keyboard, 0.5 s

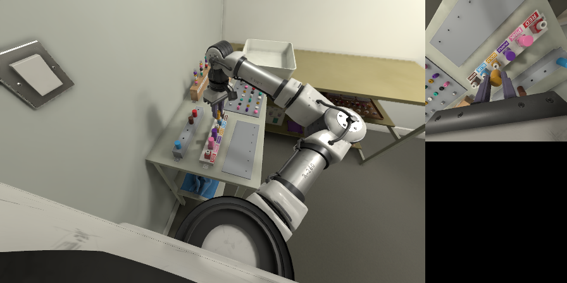R 21 403 462, 0 100 0, -72 0 -69, 23. Camera 543, 0 79 61, 100 0 0

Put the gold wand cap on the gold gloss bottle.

> f14 x4
